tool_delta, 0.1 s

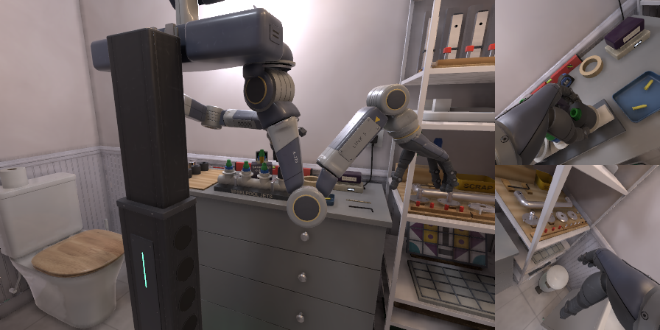R 425 201 603, -1 100 0, 100 1 2, 96, tips 15 -12 123, 21 106 124, 4 106 125, -13 107 122, -28 104 102. L 152 268 1022, 0 100 0, -39 0 -92, 47, tips 16 -15 124, 24 -77 126, 6 -77 126, -10 -40 65, -21 -40 58. Base. Camera 388, 0 24 97, 100 1 0

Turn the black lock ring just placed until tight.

R500500499500500500500 L500500500500500540484t500480496i499510498m500509497r500500497l500500498 B500500500
